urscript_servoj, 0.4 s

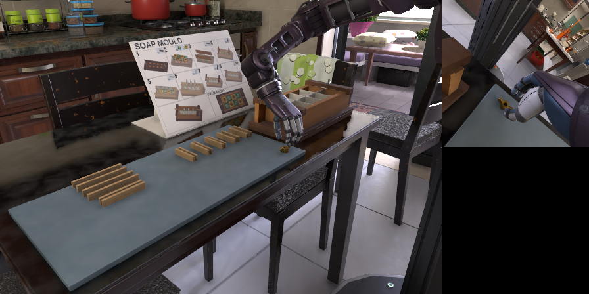R joints 34 71 -61 103 -73 73 80, 317 -264 813, 1 0 -100, -49 87 0, 32, tips 13 17 104, 18 61 105, 4 62 105, -10 62 102, -24 64 92. Torso joints 673. Base. Camera 719 471 1166, -27 -87 -42, -96 30 -1
servoj([0.6020, 1.2330, -1.0587, 1.7964, -1.2816, 1.2768, 1.3920])
rq_move(155)
set_thumb([0.013, 0.017, 0.104])
set_index([0.018, 0.061, 0.105])
set_middle([0.004, 0.062, 0.105])
set_ring([-0.010, 0.062, 0.102])
set_little([-0.024, 0.064, 0.092])
set_torso([0.673])
set_base([0.000, 0.000, 0.0000])

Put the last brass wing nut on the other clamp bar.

servoj([0.5962, 1.2119, -1.0683, 1.7734, -1.2988, 1.2772, 1.3816])
rq_move(153)
set_middle([0.004, 0.061, 0.106])
set_base([0.000, 0.000, 0.0001])
